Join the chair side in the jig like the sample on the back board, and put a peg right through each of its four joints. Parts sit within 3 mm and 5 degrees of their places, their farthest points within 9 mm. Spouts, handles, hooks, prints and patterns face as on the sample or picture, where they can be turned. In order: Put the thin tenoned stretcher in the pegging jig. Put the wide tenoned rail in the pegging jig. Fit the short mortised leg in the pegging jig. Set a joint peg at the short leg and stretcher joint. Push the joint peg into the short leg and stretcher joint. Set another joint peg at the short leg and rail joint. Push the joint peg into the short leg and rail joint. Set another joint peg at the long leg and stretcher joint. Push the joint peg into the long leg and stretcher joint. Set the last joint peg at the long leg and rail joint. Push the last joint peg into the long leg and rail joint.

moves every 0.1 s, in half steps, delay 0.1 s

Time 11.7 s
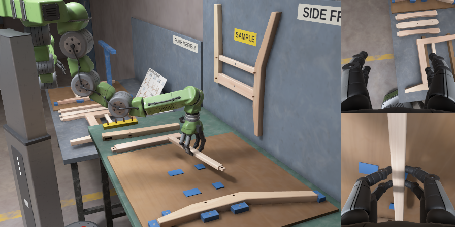C521 R520684613499600501585500553020t518483645i518519646m482519646r482482646e444628621 L301644833488588547597500524126t518574647i518426647m482426647r482574647e324633742

R556516413500526498500
R542538432500522498500
R525554457498514498500
R512550480498506498500
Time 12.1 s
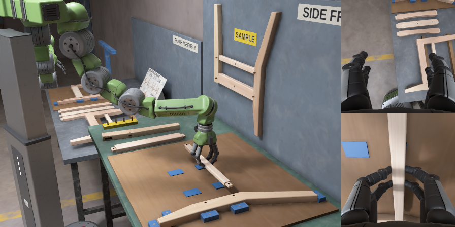C521 R529692599499600500592501538020t518483645i518519646m482519646r482482646e455623614 L301644833488588547597501524126t518574647i518426647m482426647r482574647e324633742

R503536496
R498518500
R498504500500500498500
hold
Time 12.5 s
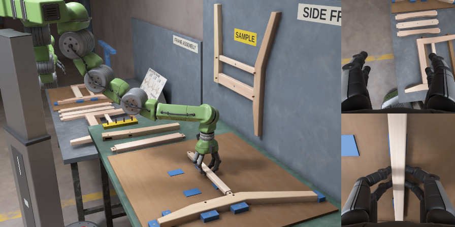C521 R530697598499600500593500538020t518483645i518519646m482519646r482482646e456623614 L301644833488588547597501524126t518574647i518426647m482426647r482574647e324633742

hold
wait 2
R496500500
R496500502t500533480i500450464r500547467
hold
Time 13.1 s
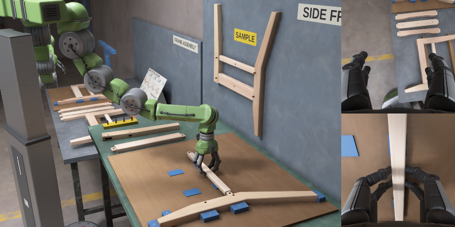C521 R530697598500600500593500538020t518483645i518519646m482519646r482482646e455623614 L301644833488588547597501524126t518574647i518426647m482426647r482574647e324633742

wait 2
R498498496
R499498494
R501500492
R501500490
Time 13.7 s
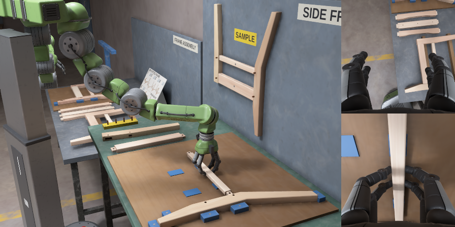C521 R530697598500600500593500538020t519483645i518519646m482519646r482482646e455623614 L301644833488588547597501524126t518574647i518426647m482426647r482574647e324633742

R501498488
R504498483
R506500483
R506498481
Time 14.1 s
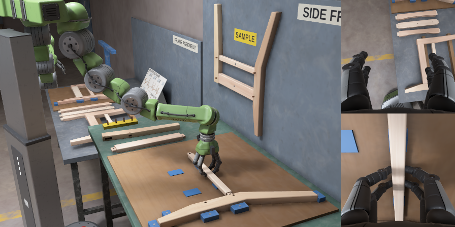C521 R531697595500600500593500538020t519483645i518519646m482519646r482482646e457622612 L301644833488588547597501524126t518574647i518426647m482426647r482574647e324633742

R507498475
R511498471
R511498473
hold
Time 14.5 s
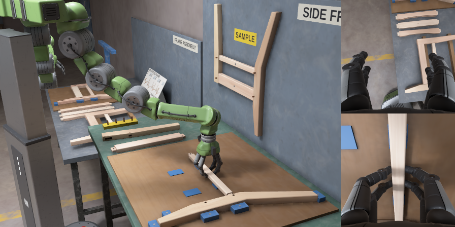C521 R531697593499600500593500538020t519483645i518519646m482519646r482482646e459620611 L300645834488588546597500524126t518574647i518426647m482426647r482574647e324633742

hold
hold
R506498481
R507498475
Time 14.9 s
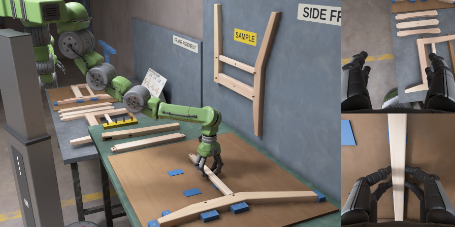C521 R532697593499600501593500538020t519483645i518519646m482519646r482482646e459619610 L300645833488588546597500524126t518574647i518426647m482426647r482574647e324633742

R511498471
R511498471
hold
Rt499534479i500451465m500452466r500548466
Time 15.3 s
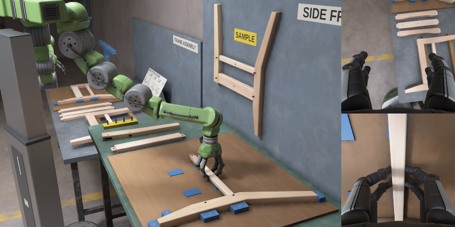C521 R533697591499600501593500538020t519483645i518519646m482519646r482482646e461617609 L300645834488588546597500524126t518574647i518426647m482426647r482574647e324633742

hold
hold
R504500483t500519492i500471487m500472487r500528487
R503500488t501500500i500499500m500499500r500501500
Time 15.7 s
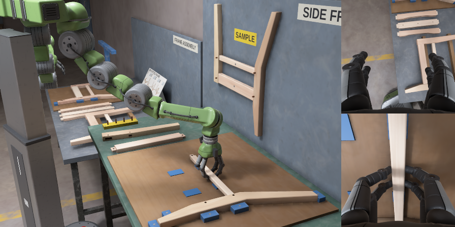C521 R532697591499600501593500538021t518483645i518519646m482519646r482482646e461617609 L300645834488588546597500524126t518574647i518426647m482426647r482574647e324633742

R501500492t500499500i500501500m500501500r500499500
R501496494t500499500i500501500r500499500
R500476498t500499500i500501500m500500499r500499500
R497454504500500498500t500498500m500501500r500498500
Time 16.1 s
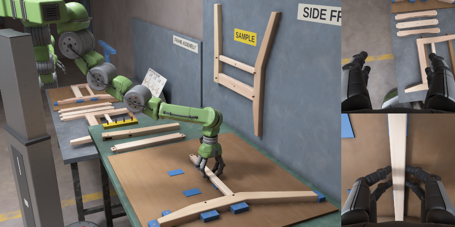C521 R533695589500600500593500537026t519480646i518523647m482522646r482480646e460619609 L301644833488588547597501524126t518574647i518426647m482426647r482574647e324633742

R483452522497492490500t500490500i500508500m500508500r500490500
R467462542492482485500t499485500i500513499m500514500r500485500
R456478556490476481500t499482500i500517499m500517500r500482500
R455492560491472477500t500483500i500517500m500517500r500483500
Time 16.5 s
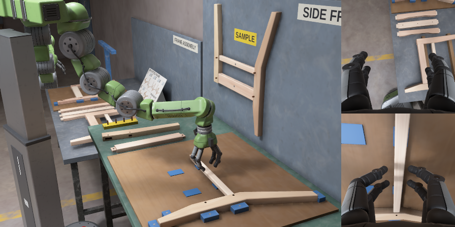C521 R528687597511599496588493548053t518465646i518534646m482534646r482466647e446628616 L301644833488588547597501524126t518574647i518426647m482426647r482574647e324633742

R455500564493470477500m500512500r500488500
R457502564493468479500
R460502567494468483500
R462502571494466485500
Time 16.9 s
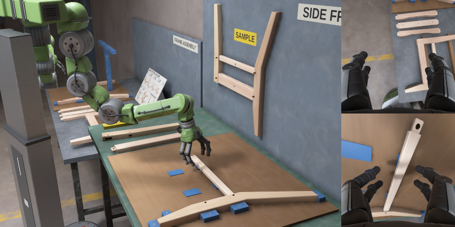C521 R520687609526596495574483565075t519454646i518545647m482545646r482455647e430636621 L301644833488588547597501524126t518574647i518426647m482426647r482574647e324633742

R465502575494464487500
R467502576495464489500
R471500580497464492500
R474500582498464496500
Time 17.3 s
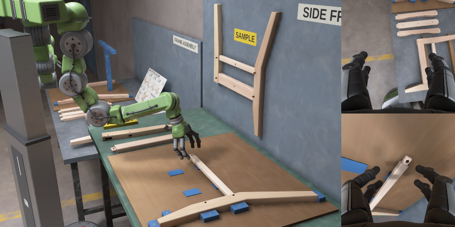C521 R513687626536593499553481583075t519454646i518545647m482545646r482454647e415640626 L301645833488588547597501524126t518574647i518426647m482426647r482574647e324633742

R476500583498464498500
R476500583498466498500
R474502584496466502500
R472500584495466505500
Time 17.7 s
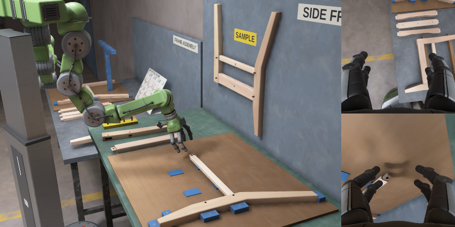C521 R507687645537593506529483594075t519454646i518545647m482545646r482454647e410641627 L301645833488588547597501524126t518574647i518426647m482426647r482574647e324633742

R467500580495466505500
R459500577495466507500
R452500572495468507500
R446498569493468507500
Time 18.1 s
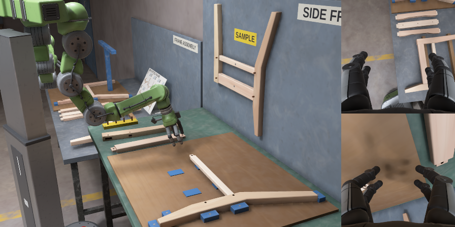C521 R497687665530595509502490599075t519454646i518545647m482545646r482454647e409640629 L301645833488588547597501524126t518574647i518426647m482426647r482574647e324633742

R435498560493468507500
R419500550493466507500
R408500537493468507500
R405500528493470505500
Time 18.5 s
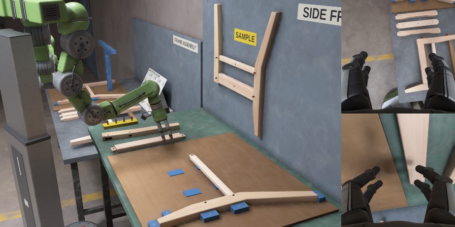C521 R483687676525596510480495598075t519454646i518545647m482545646r482454647e405640629 L301645833488588547597501524126t518574647i518426647m482426647r482574647e324633742

R412506519493474505500
R425514513495480505500
R453520508498488502500
R476520503500492502500
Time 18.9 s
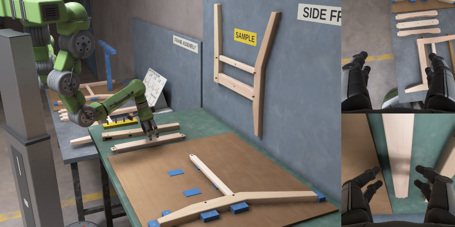C521 R465689680521597508464500593075t519454646i518545647m482545646r482454647e397640623 L300645833488588547597500524126t518574647i518426647m482426647r482574647e324633742

R492514499
hold
R500500498500500500500
hold
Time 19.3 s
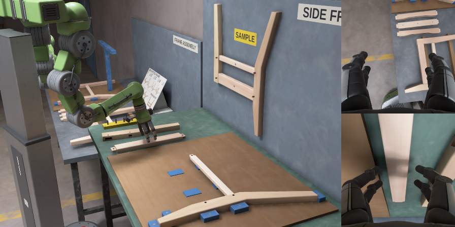C521 R463692681520598509461500592075t519454646i518545647m482545646r482454647e396640622 L301645833488588547597501524126t518574647i518426647m482426647r482574647e324633742

hold
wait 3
R502500496
hold
hold
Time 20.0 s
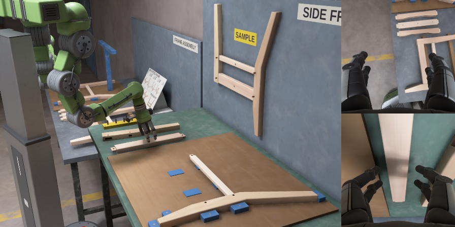C521 R463692681520598509461500592075t519454646i518545647m482545646r482454647e396640622 L301645833488588547597501524126t518574647i518426647m482426647r482574647e324633742

R500498496
hold
R500508496t500506500i500495500m500495500r500505500
R500524496
R500534496t500506500i500495500m500495500r500505500
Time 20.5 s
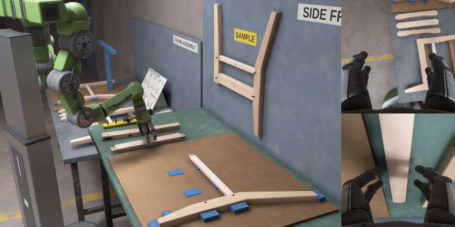C521 R463693680520598508461500592070t519457646i518543647m482543646r482457647e396640622 L301645833488588547597501524126t518574647i518426647m482426647r482574647e324633742

R500536496t500505500i500495500m500495500r500505500
R500528498t500505500i500495500m500495500r500505500
R500518498t500505500i500495500m500495500r500505500
R500508498t500504500i500495500m500495500r500505500
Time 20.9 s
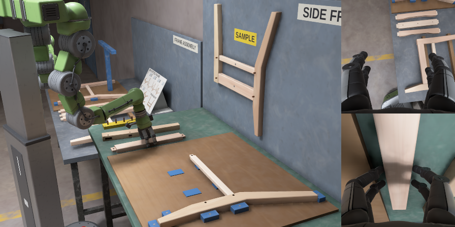C521 R463700680520598508462500592056t519464646i518537647m482537646r482463647e396641621 L301645833488588547597501524126t518574647i518426647m482426647r482574647e324633742

Rt500504500i500495500m500495500r500505500
Rt500499500i500495500m500495500r500505500
Rt500500501i500499500m500499500r500501500
Rt500515497i500478495m500479495r500522495
Rt500531490i500458484m500459484r500542484
Rt500540482i500446471m500446471r500554471
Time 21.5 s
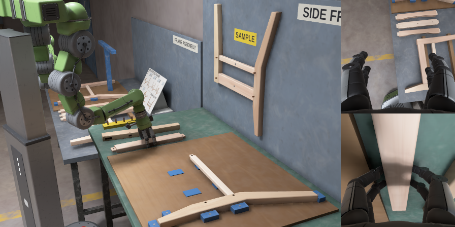C521 R463700681520598509461500592050t519467646i518533646m482533646r482467647e396641621 L301645833488588547597501524126t518574647i518426647m482426647r482574647e324633742

hold
Rt500537483
hold
Rt499537484i500447472
R500486496
R500464496
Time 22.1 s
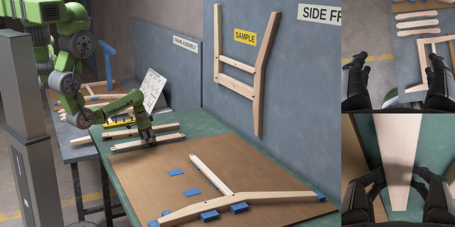C521 R463700680520598509462500592048t518469646i518533646m482533646r482468646e395641621 L301645833488588547597501524126t518574647i518426647m482426647r482574647e324633742

R508438497500502498500e507484505 Le500502500
R517422492500506500500
R536428480500516500500
R562452464500526500500
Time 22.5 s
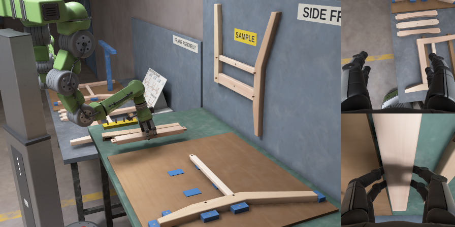C521 R467686678521598507467500594048t518469646i518533646m482533646r482469646e397638623 L300645833488588546597500524126t518574647i518426647m482426647r482574647e324633742

R579476452500534500500
R576490443500536500500
R565496434500536500500
R549498426500536500500
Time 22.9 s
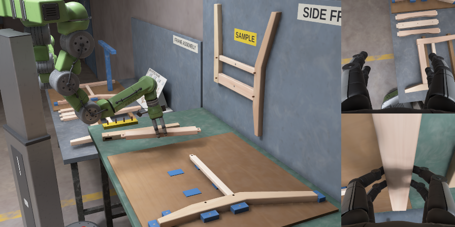C521 R483683667521598502492499600048t518469646i518533646m482533646r482469646e404638628 L301645833488588546597501524126t518574647i518426647m482426647r482574647e324633742

R537498419498536498500
R526496416498536498500
R520496415500536498500
R516498413500538498500
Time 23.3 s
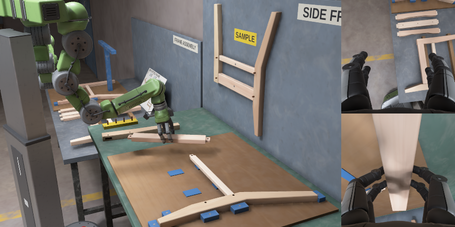C521 R490683649521598496520499598048t518469646i518533646m482533646r482469646e405638627 L301645833488588547597500524126t518574647i518426647m482426647r482574647e324633742

R510500412498538500500
R508498412498536500500
R508498414500536500500
R506498417500536500500
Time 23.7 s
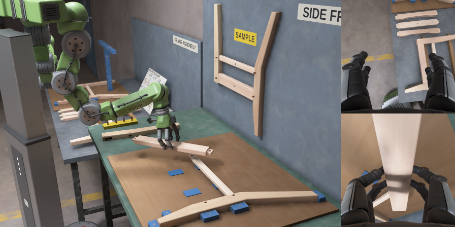C521 R492683630519598491546499589048t518469646i518533646m482533646r482469646e406638626 L301645833488588547597501524126t518574647i518426647m482426647r482574647e324633742

R508498416498536500500
R510496418498536500500
R513496420498536500500
R515498422498536500500
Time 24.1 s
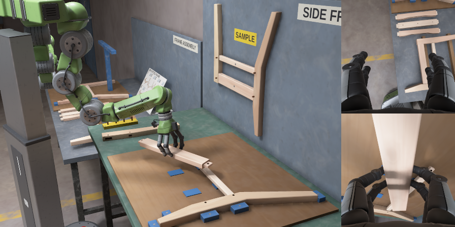C521 R494683614516598486566500575048t518469646i518533646m482533646r482469646e408638626 L301645833488588547597500524126t518574647i518426647m482426647r482574647e324633742

R519498421500536498500
R523498421500536498500
R525504422498536500500
R525514424498536500500
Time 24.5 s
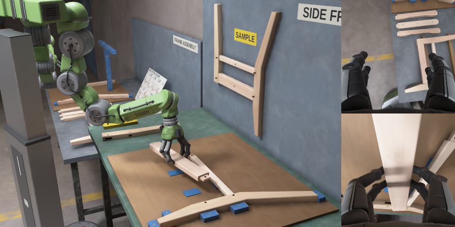C521 R499683597512598482584500554048t518469646i518533646m482533646r482469646e416638623 L301645833488588547597501524126t518574647i518426647m482426647r482574647e324633742

R521532439500530500500
R514552462500518498500i499446471r499551472
R506556481500508498500
R501542494
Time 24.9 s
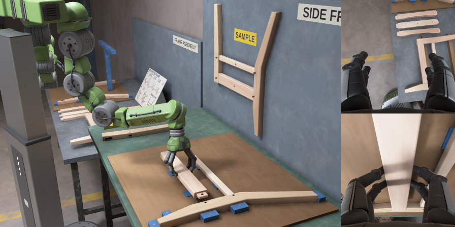C521 R503694586508598480593500537048t518469646i518533646m482533646r482469646e424638619 L301644833488588547597501524126t518574647i518426647m482426647r482574647e324633742

R498524500
hold
hold
R498500500
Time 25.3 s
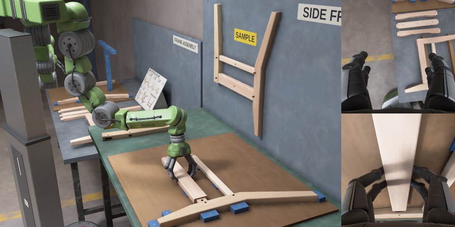C521 R503697586508598480593500537048t518469646i518533646m482533646r482469646e424639619 L301644833488588547597501524126t518574647i518426647m482426647r482574647e324633742

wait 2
R500500498
R502500496
R501500492
R503502490
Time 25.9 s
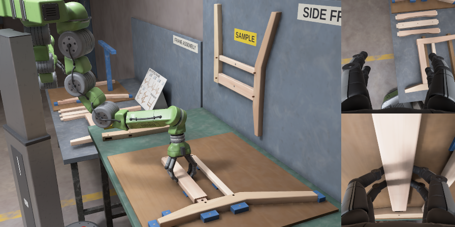C521 R503697585509598480593500537048t518469646i518533646m482533646r482469646e424639619 L301645833488588547597501524126t518574647i518426647m482426647r482574647e324633742

R503500488
R504500483
R506500481
R508500479498502500500
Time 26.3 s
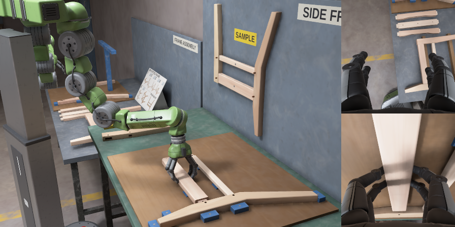C521 R504697583508598481593499537048t518469646i518533646m482533646r482468646e425638618 L301645833488588547597501524126t518574647i518426647m482426647r482574647e324633742

R511500473
R512500466498500500500i500447472m500447472
R512500468
hold
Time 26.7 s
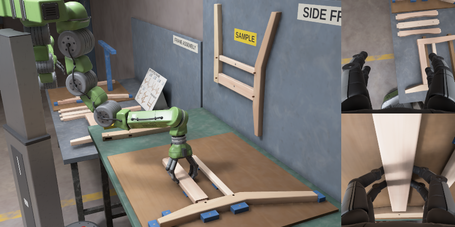C521 R505697582508598481593500537048t518469646i518533646m482533646r482468646e427638617 L300645834488588546597500524126t518574647i518426647m482426647r482574647e324633742

hold
hold
R509500473
R512500468
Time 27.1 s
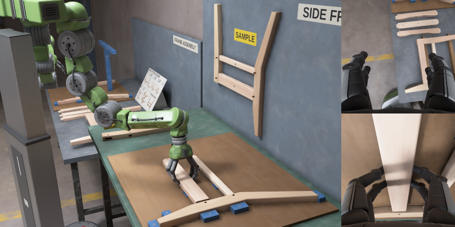C521 R505697581508598481593500537048t518469646i518533646m482533646r482469646e428637616 L300645834488588546597500524126t518574647i518426647m482426647r482574647e324633742

R514500466
R512500464
R510500469
hold
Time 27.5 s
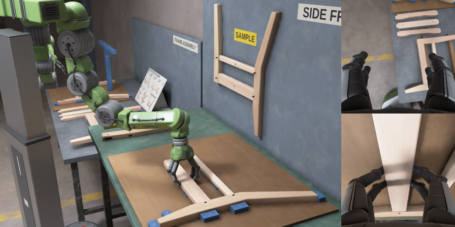C521 R506697579508598481593500537048t518469646i518533646m482533646r482469646e429637615 L300645834488588546597500524126t518574647i518426647m482426647r482574647e324633742

hold
R506502481t500520494i500470491m500470491r500529491
R505502487t500499500i500499500m500499500r500501500
R503502490i500501500m500501500r500499500
R501498494t500499500i500501500m500501500r500499500
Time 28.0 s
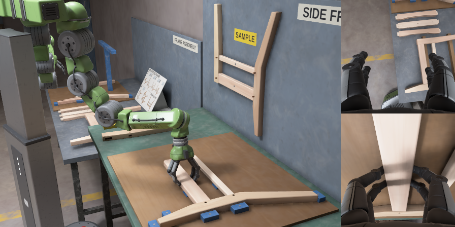C521 R506697578508598480593500537052t519467646i518535646m482535646r482467646e429637615 L301645833488588546597500524126t518574647i518426647m482426647r482574647e324633742

R500478498t500499500i500501500m500501500r500499500
R499454506t500498500i500501500m500501500r500498500
R500450530502492496500t500491500i500507500m500507500r500491500
R503462558503482492500t500488500i500509500m500509500r500488500
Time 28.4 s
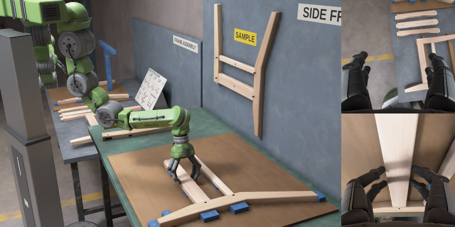C521 R507692578508598480593500537055t519465646i518537646m482537646r482466646e429636616 L301644833488588547597501524126t518574647i518426647m482426647r482574647e324633742

R508480582505474487500i500508500
R510494598504470485500r500495500
R506500604506468485500t500499500
R502502602507470487500t500500501
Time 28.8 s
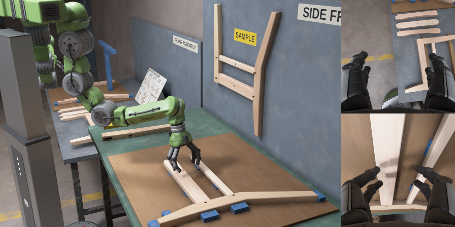C521 R508687598522597485583490555076t519454646i518546646m482545646r482455646e419639622 L301645833488588547597501524126t518574647i518426647m482426647r482574647e324633742

R498502603507470487500
R492500604507470489500
R484500603505470491500
R478500601505470493500
